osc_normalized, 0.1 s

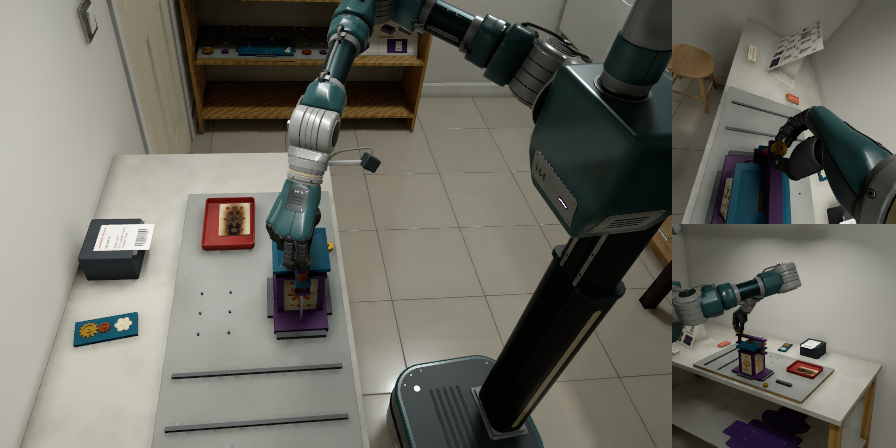R 511 -25 235, -2 1 -100, 47 88 0, 17, tips 15 30 124, 24 62 126, 6 62 124, -10 42 56, -22 41 51. Base. Camera 609 552 916, -18 -68 -71, -98 20 6

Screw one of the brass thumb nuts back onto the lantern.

[-0.002, 0.001, -0.005, 0.001, 0.000, -0.163, 0.94, 0.000, 0.000, 0.000, 0.000, 0.000, 0.000, 0.000, 0.000, 0.000, 0.000, 0.000, 0.000, 0.000, 0.000, 0.000, 0.000, 0.000, 0.000]
